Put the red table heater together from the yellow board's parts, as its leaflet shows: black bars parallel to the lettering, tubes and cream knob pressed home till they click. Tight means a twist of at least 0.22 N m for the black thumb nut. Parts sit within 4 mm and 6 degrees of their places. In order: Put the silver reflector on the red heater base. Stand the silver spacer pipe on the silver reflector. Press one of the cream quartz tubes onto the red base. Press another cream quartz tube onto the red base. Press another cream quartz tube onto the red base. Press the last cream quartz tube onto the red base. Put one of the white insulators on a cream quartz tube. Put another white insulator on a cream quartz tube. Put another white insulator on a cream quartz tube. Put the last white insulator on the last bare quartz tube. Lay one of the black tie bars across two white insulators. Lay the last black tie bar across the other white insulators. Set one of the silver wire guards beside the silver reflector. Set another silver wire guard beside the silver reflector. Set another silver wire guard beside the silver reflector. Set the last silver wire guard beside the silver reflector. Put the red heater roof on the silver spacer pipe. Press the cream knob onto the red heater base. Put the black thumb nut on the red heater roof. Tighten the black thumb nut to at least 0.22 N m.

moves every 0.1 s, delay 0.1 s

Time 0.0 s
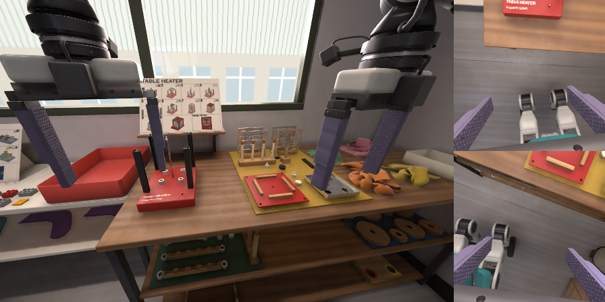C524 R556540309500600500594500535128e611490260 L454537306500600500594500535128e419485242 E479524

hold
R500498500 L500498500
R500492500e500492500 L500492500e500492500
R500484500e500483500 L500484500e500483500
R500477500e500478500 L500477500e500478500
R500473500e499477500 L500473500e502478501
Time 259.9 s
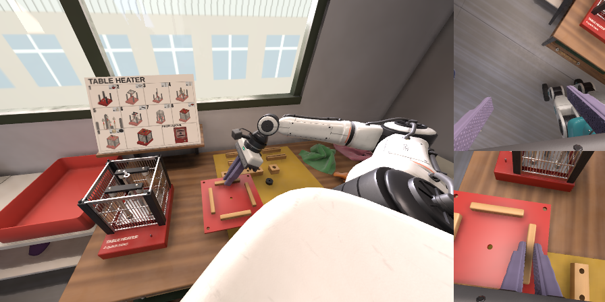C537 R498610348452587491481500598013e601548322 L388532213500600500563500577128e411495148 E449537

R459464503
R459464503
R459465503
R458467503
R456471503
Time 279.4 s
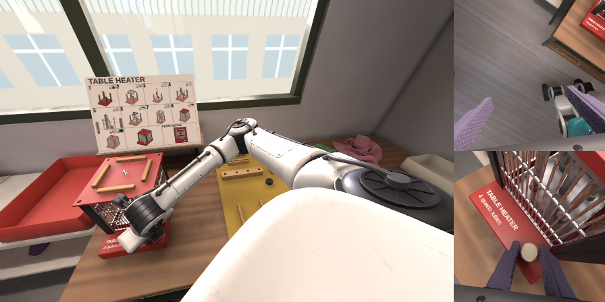C537 R435634310465590525557499582041e514556342 L388532213500600500563500577128e411495148 E449537

hold
hold
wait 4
R501501499
hold
hold
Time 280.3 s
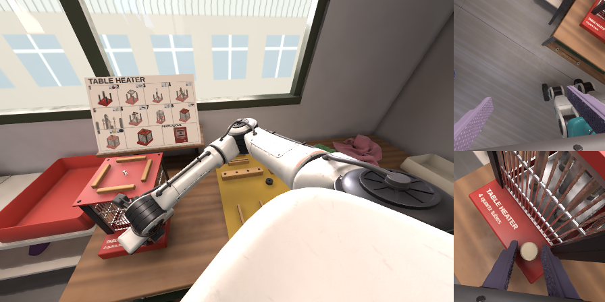C537 R436634310465590525557499582041e514556342 L388532213500600500563500578128e411495148 E449537

hold
R500491500
R502482498
R512476490
R524474483
R535477489500501500500e516488508
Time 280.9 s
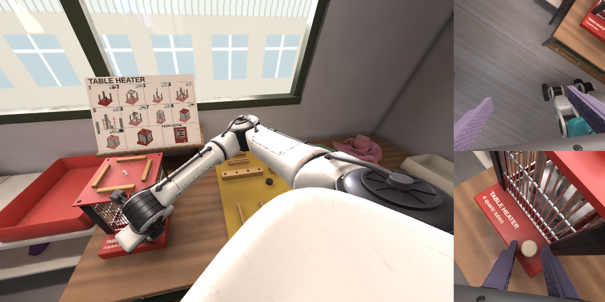C537 R438628308465590525557499582041e515553342 L388532213500600500563500577128e411495148 E449537

R543483503e531486512
R545492518498503498500
R544500529497505496500
R542504536496506496500
R541505538495506496500
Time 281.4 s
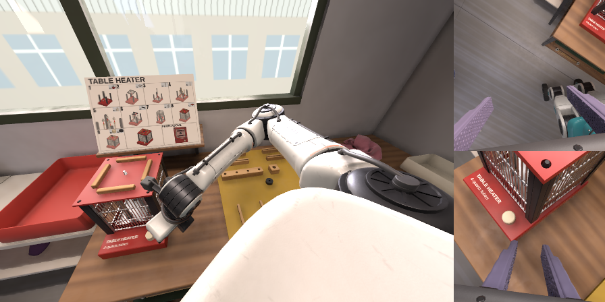C537 R460620312468592524561500580041e534548348 L388532213500600500563500577128e411495148 E449537

R541506538495507496500
R542506537496507496500
R542506535496507496500
R543506534496507496500
R544506534496506496500
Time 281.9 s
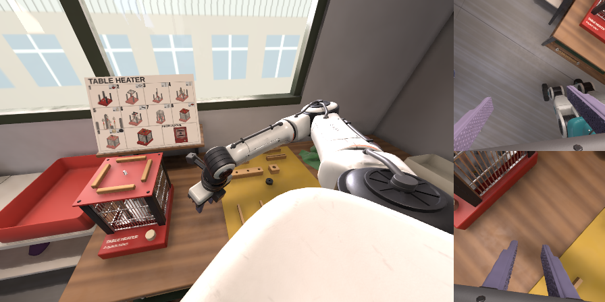C537 R482623332477595519570502571041e567544345 L388532213500600500563500577128e411495148 E449537

R545505534496506496500
R545505533496507496500
R545506531496507496500
R546506530496507495500
R547505530496507496503
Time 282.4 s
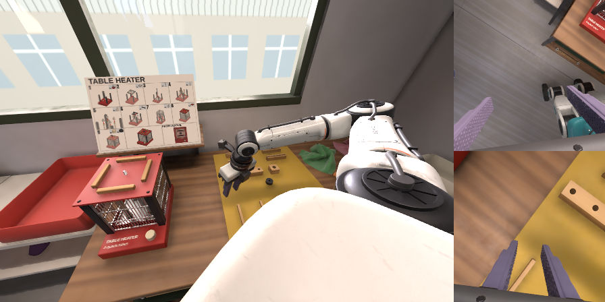C537 R507626350485598514578503562041e589541334 L388532213500600500563500577128e411495148 E449537

R547505529496507496500e520499483 Le500500500
R548505527496506496509
R548505526496506496500
R549506525496507496507
R548505524496507496500
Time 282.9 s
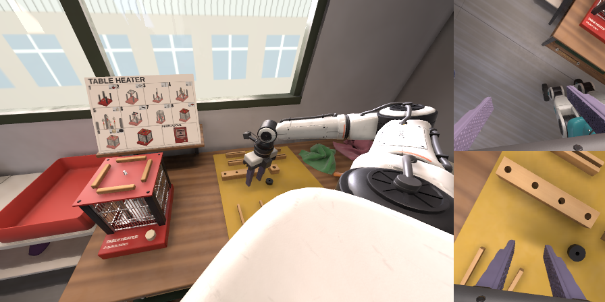C537 R533629365494600506585502552050e599539325 L388532213500600500563500577128e411495148 E449537

R545504522496506496500
R533503517497504497500
R521502510499503498500
R510501505
R503500502500500499503
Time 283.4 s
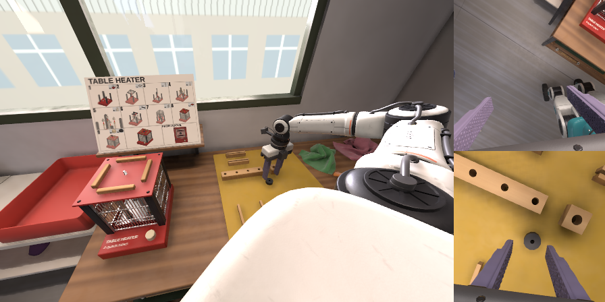C537 R553631375499600500590501543057e601538322 L388532213500600500563500577128e411495148 E449537

hold
hold
hold
hold
hold
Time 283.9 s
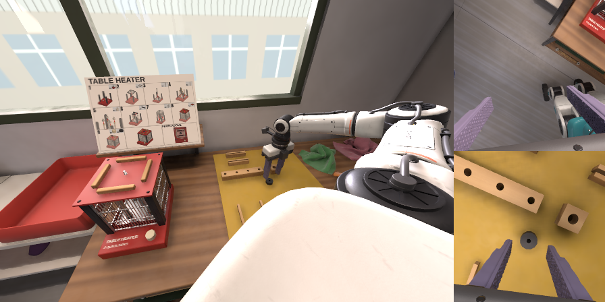C537 R554631376500600500590500543060e601538323 L388532213500600500563500577128e411495148 E449537

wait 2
R499509500500500500494
R499517500500500500491
R499522501
R499523501
R500520500
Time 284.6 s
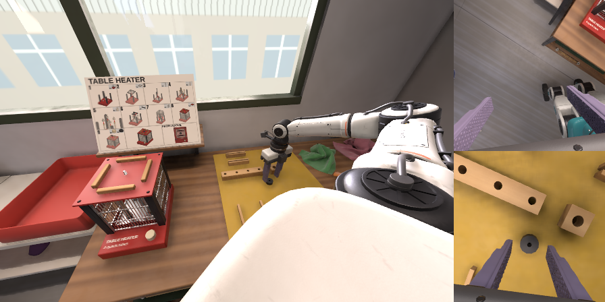C537 R554638376500600500590500543051e599539325 L388532213500600500563500577128e411495148 E449537

R500515500
R501508500
R500502500
hold
R500500500500500500460
R500500500500500500460
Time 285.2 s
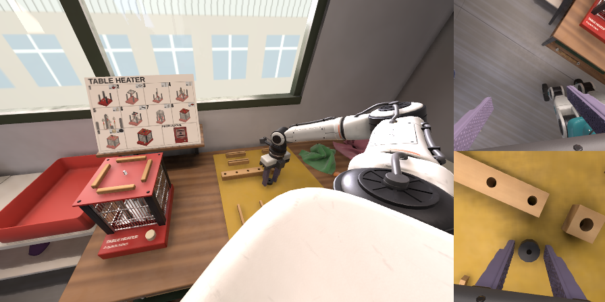C537 R554644376500600500590500543051e597539327 L388532213500600500563500577128e411495148 E449537

R500500500500500500460
hold
R500500500500500500460
R500500500500500500490
R500500500500500500490
R500500500500500500490
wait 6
R499499500
hold
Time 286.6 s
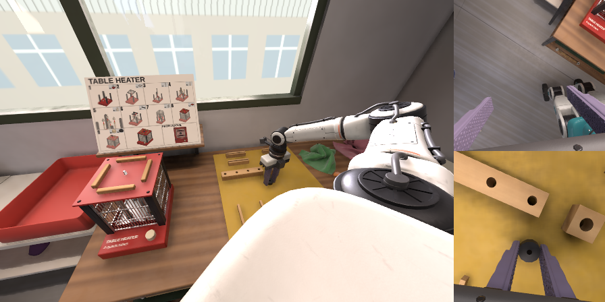C537 R554644376500600500590500543034e597539327 L388532213500600500563500577128e411495148 E449537

hold
hold
R494485499500498500500
R487471496500495500500e506501495
R474469492500490500500e501502500
R461474489500486500500e493502507
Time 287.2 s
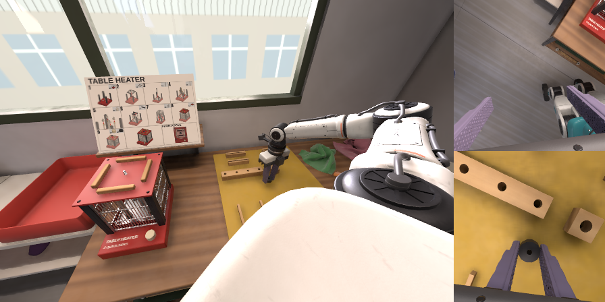C537 R551638375500600500588500547034e598539325 L388532213500600500563500578128e411495148 E449537

R455477487500484499500e486502513
R455478486499483499500
R454477486499483500500
R454477486500483500500
R454477487500483500500
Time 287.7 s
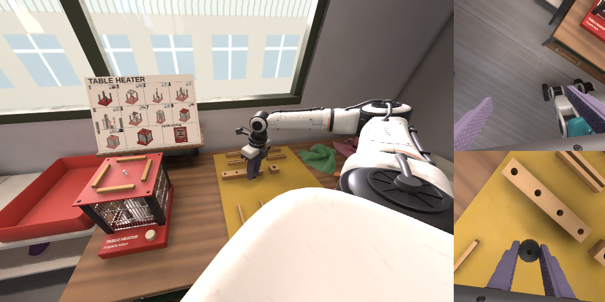C537 R528624369500600500571499571034e591540332 L388532213500600500563500577128e411495148 E449537

R455478487499483501500
R455478486499483501500
R454477486500483500500
R454477487500483500500e463493517 Le500500500
R455478487500484500500
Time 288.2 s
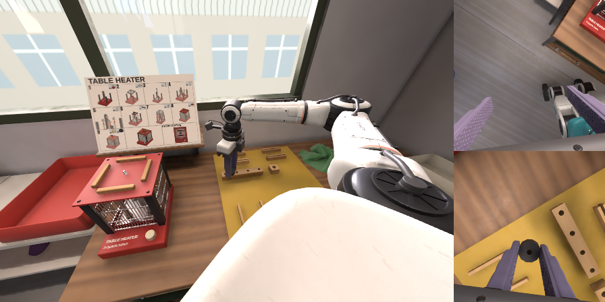C537 R502612361500600500544500590034e575540342 L388532213500600500563500577128e411495148 E449537

R455477487500483500500
R455478486500483500500
R454477487500483501500
R454477487500483501500
R455477487500483500500
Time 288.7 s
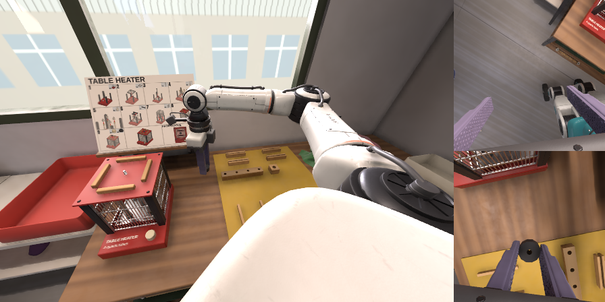C537 R478599354500600500514500599034e552536348 L388532213500600500563500577128e411495148 E449537

R455478486500484500500e455486498
R455478486500484501500
R455477487500483501500
R454479487501483501500
R453482486501483501500
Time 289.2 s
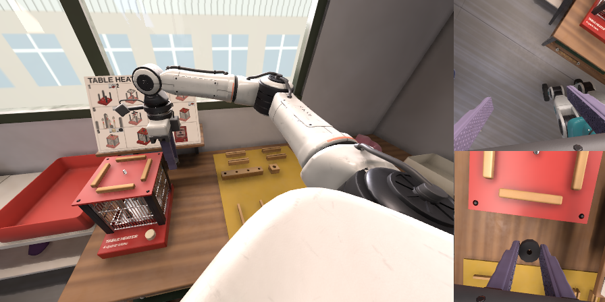C537 R453586347500600500482501598034e527529347 L388531213500600500563500578128e411494148 E449537

R453484486501483500500
R452487486500482500500
R452489486500482501500
R453491487501483501500
R459497489501485501500
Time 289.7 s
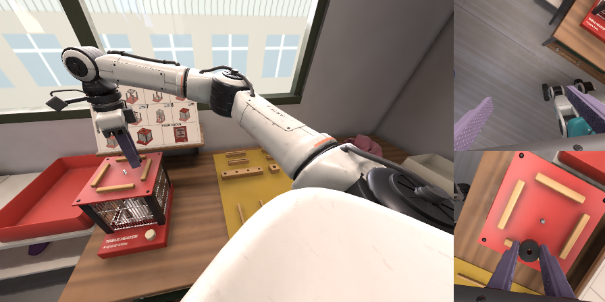C537 R427578339501600499450501587034e500525335 L388531213500600500563500577128e411494148 E449537

R468504491501488501500
R482512496501494501500e486502486
R494515500501498501500
R500510502
hold
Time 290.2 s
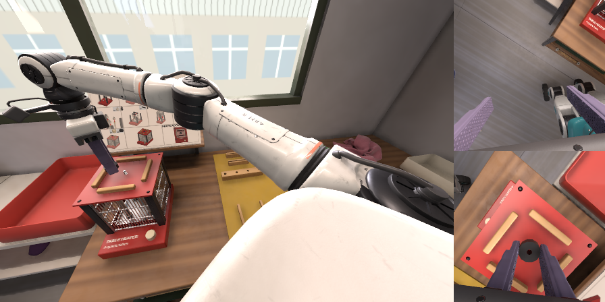C537 R413581335500600500436500576034e486526323 L388532213500600500563500577128e411495148 E449537

R500500500
hold
hold
R504502503
R507505505
R509506507
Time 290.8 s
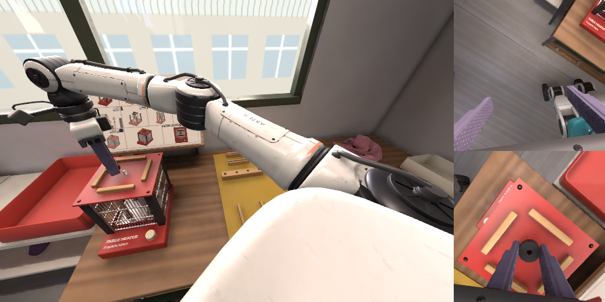C537 R414583335500600501436500576034e487527324 L388532213500600500563500577128e411495148 E449537

R509506507
R506507505
R503507502
R500507501499500500500
R500508500
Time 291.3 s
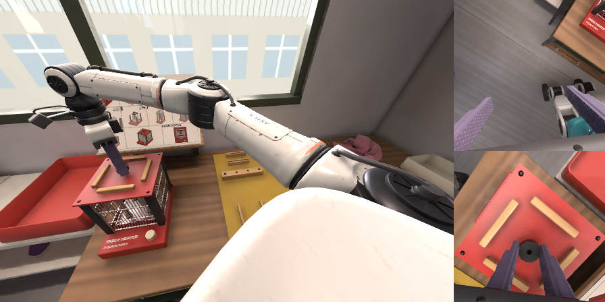C537 R417586338500600501436499577034e491529329 L388532213500600500563500577128e411495148 E449537

R500505500
hold
hold
R500501499500522499500
R500501499500545499500
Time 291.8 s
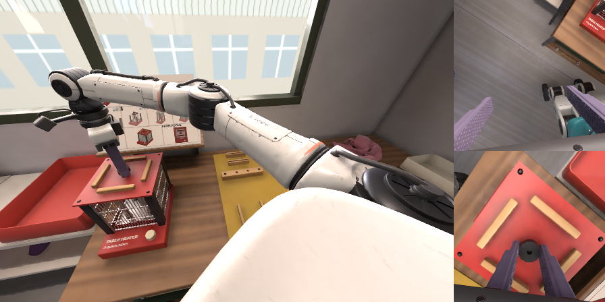C537 R417588339500600500439500579034e491530329 L388532213500600500563500577128e411495148 E449537

R500501499500553500500e499497500
R500501500500553500500
R500501500500553500500
R500501500500553500500
R500501500500553499500e498499498
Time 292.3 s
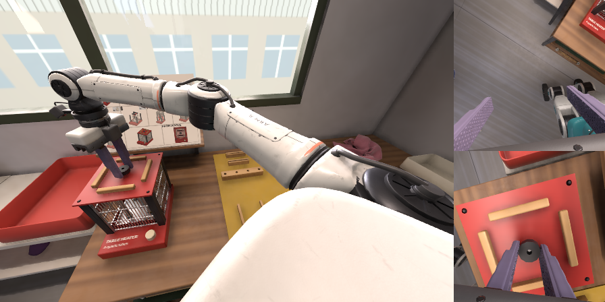C537 R417588339500600500532500595034e491529329 L388532213500600500563500577128e411495148 E449537

R500501500500553499500
R500501500500554500500
R500501500500554500500e501498501
R500501500500553499500
R500501500500553499500
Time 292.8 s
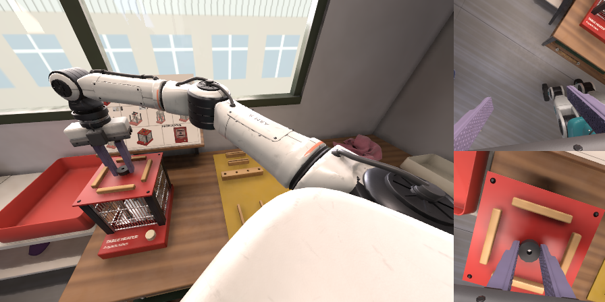C537 R417588338500600499597500523034e491529329 L388532213500600500563500577128e411495148 E449537

R500501500500553499500
R500501500500553499500e500498499
R500501500500553499500
R500501500500553499500
R501501500500553499500
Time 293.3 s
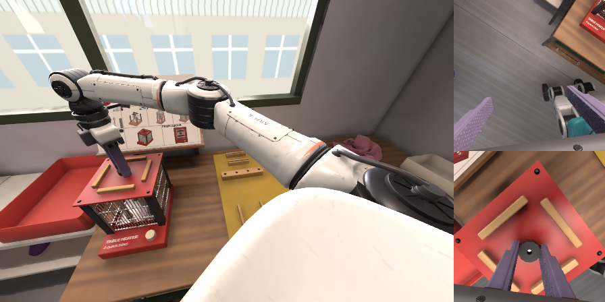C537 R417588339500600500572500431034e491529329 L388532213500600500563500577128e411495148 E449537

R501501500500550499510e500497499
R501500500500533500509
R501500500500514500500
R500500500
hold
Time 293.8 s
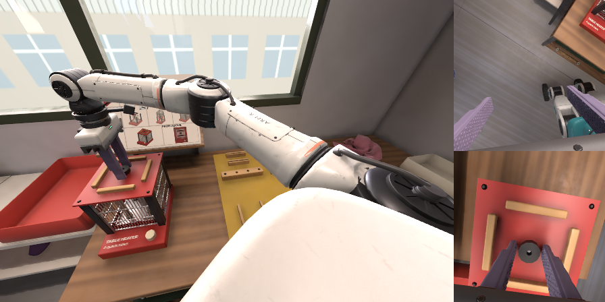C537 R417588339500600500519500402043e492528329 L388532213500600500563500577128e411495148 E449537

hold
hold
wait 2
R500500500500478500500
R500500500500455500500
R500500500500446500500
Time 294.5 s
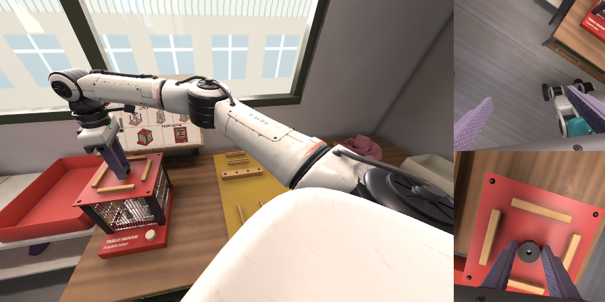C537 R417588338500600500541500409043e491528329 L388532213500600500563500577128e411495148 E449537

R500500500500446500500e498499499
R500500500499446500500
R499499500500446500500
R500500500500446500500
R500500500500445500500e501499500
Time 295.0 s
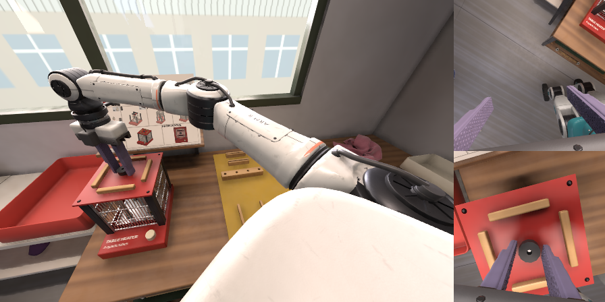C537 R417588338500600500599500488043e491529328 L388532213500600500563500578128e411495148 E449537

R501501501500446500500
R500500500499446500500
R500500500499446500500
R500500500500446500500e502500500
R500500500500446501500
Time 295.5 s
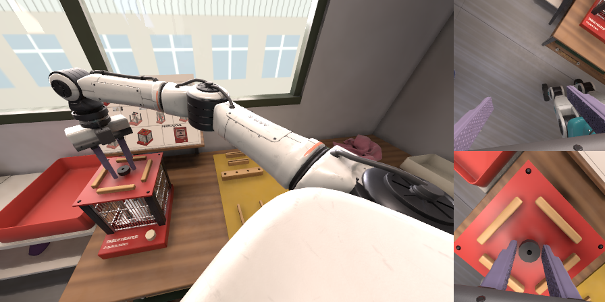C537 R417588338501600499562500578043e491530328 L388532213500600500563500577128e411495148 E449537

R500500500500446501500
R500501500500446500500
R500500500500446500500e499498499
R500500500500446500500
R500499500500445500500
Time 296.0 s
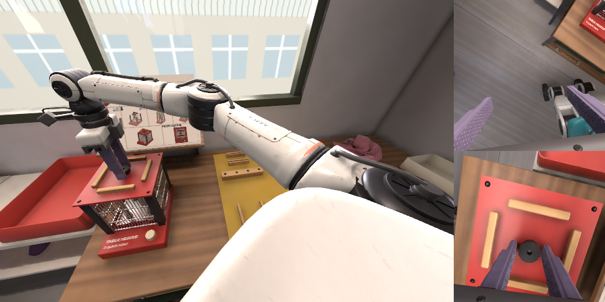C537 R417588338500600499465501594043e491530329 L388532213500600500563500577128e411495148 E449537

R500500500500445500500
R500500500500446501500e500498501
R500500500500446501500
R500500500500446501500
R500500500500446500500
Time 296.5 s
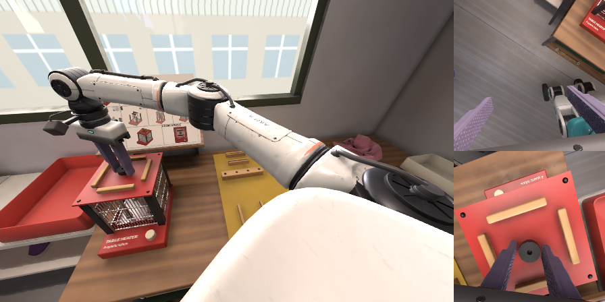C537 R417588338500600500402500519043e491530329 L388531213500600500563500578128e411495148 E449537

R500500500500446500500
R499500500500446500500e500498499
R500500500500446500500
R500500500500446501500
R500501500499449501460
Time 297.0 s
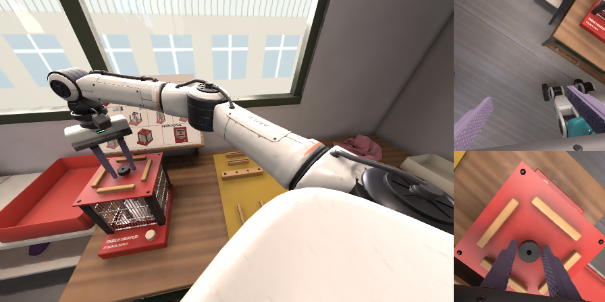C537 R417588338501600500433500426043e491530329 L388532213500600500563500577128e411495148 E449537

R500500500499467500460
R500500500500487500460
R500500500500497500500
R500500500500499500465
hold
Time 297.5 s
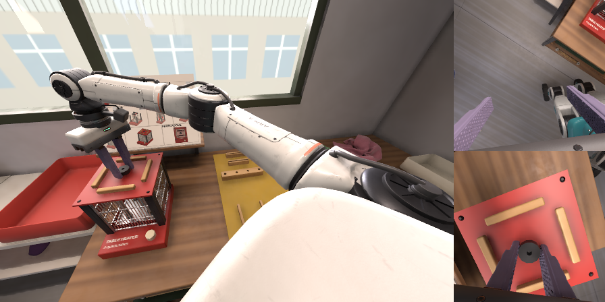C537 R417588338500600499468499405035e491531329 L388532213500600500563500577128e411495148 E449537

hold
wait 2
R500500500500523500500e500496500
R500500500500546500500
R500500500500554499500
R500500500500554499500
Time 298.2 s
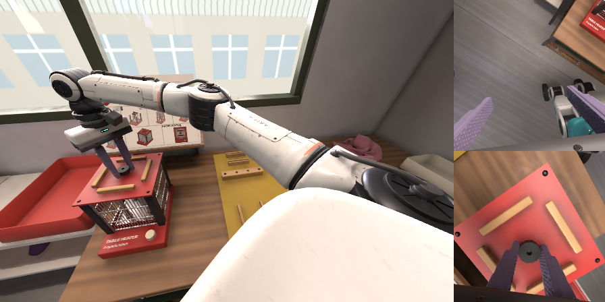C537 R417588338500600499438499421035e491530329 L388532213500600500563500577128e411495148 E449537

R500500500501554499500e500498499
R500500500501554499500
R500500500500554499500
R500500500500555499500
R500499500500555499500e498496498
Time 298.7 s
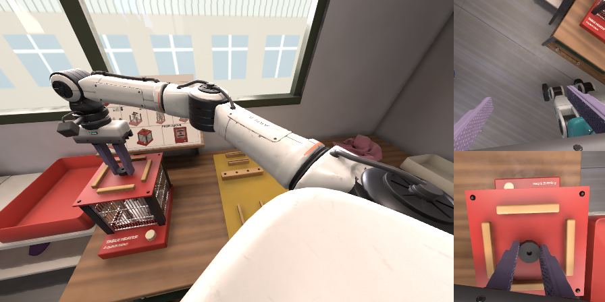C537 R417589338500600499401500511035e491531329 L388532213500600500563500577128e411495148 E449537

R501499500500554499500
R501499500500554499500
R501499500500554499500
R501499500500554499500e497497498
R501499500499555499500
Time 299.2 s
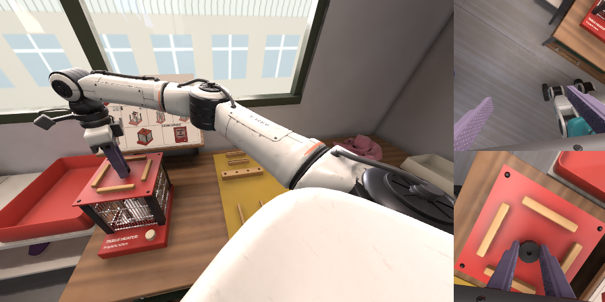C537 R417588338499600500458500591035e492530329 L388531213500600500563500578128e411494148 E449537

R501499500499555499500
R501499500499554499500
R501499499499554499500e498497498
R501499499500555500500
R501499499500554500500
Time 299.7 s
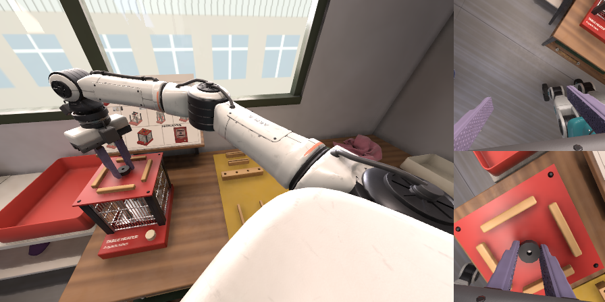C537 R417588339500600500556500583035e491529329 L388532213500600500563500578128e411495148 E449537

R501499499499554500500
R500499499500554499500e500498498
R500499499500554499500
R500499499500554500500
R500499499500555500500e501498500
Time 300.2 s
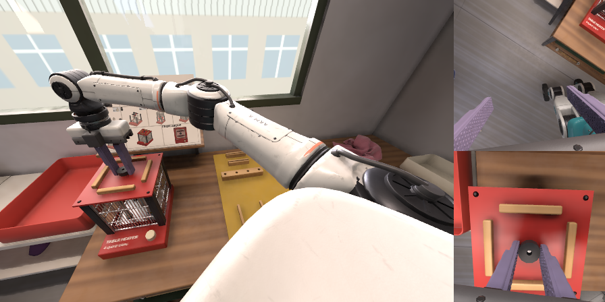C537 R417589339500600500600500496035e491529329 L388532213500600500563500577128e411495147 E449537

R500499499500555500500
R500499499500554500500
R500499499500554500500
R500499499500551500510e498496499
R500499499500533500508
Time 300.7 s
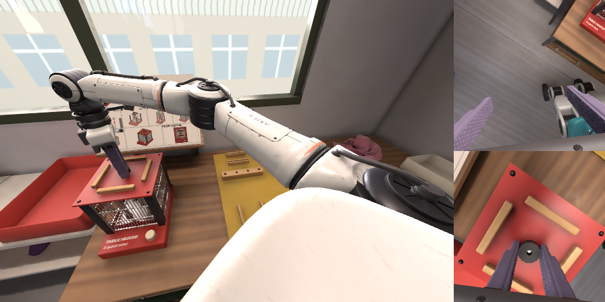C537 R417589338500600500548500412035e491529329 L388532213500600500563500577128e411495148 E449537

R500499500500514500500
hold
hold
hold
hold
